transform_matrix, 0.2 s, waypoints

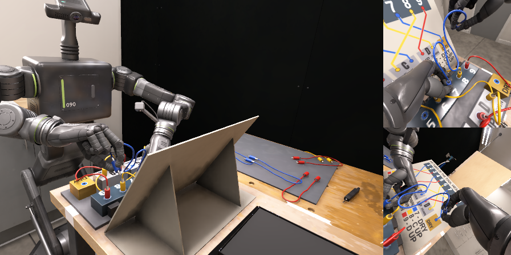R 581 -167 1037, 60 30 -74, 49 59 64, 6, tips 15 35 124, 25 55 126, 7 57 125, -10 43 56, -22 42 51. L 520 -51 929, -28 -42 -86, -86 50 4, 5, tips 16 -37 125, 24 -57 125, 6 -57 125, -10 -42 57, -22 -41 52. Base. Camera 998 -425 1292, -59 74 -32, 76 64 8
right matrix: -0.628 0.494 0.601 0.581 0.751 0.586 0.304 -0.167 -0.202 0.642 -0.739 1.037; gripper: 0.006; thumb: 0.015 0.035 0.124; index: 0.025 0.055 0.126; middle: 0.007 0.057 0.125; ring: -0.010 0.043 0.056; little: -0.022 0.042 0.051
left matrix: -0.416 -0.864 -0.285 0.520 -0.758 0.502 -0.417 -0.051 0.503 0.042 -0.863 0.929; gripper: 0.005; thumb: 0.016 -0.037 0.125; index: 0.024 -0.057 0.125; middle: 0.006 -0.057 0.125; ring: -0.010 -0.042 0.057; little: -0.022 -0.041 0.052
base: 0.000 0.000 0.000

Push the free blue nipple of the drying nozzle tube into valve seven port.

right matrix: -0.629 0.494 0.600 0.582 0.751 0.586 0.304 -0.167 -0.201 0.642 -0.740 1.037; gripper: 0.000; thumb: 0.017 0.048 0.120; index: 0.022 0.047 0.123; middle: 0.006 0.051 0.122; ring: -0.010 0.043 0.055
left matrix: -0.405 -0.863 -0.302 0.520 -0.720 0.504 -0.477 -0.048 0.564 0.024 -0.825 0.921; gripper: 0.000; thumb: 0.018 -0.063 0.113; index: 0.021 -0.045 0.120; middle: 0.006 -0.044 0.120; ring: -0.010 -0.043 0.056; little: -0.021 -0.042 0.051
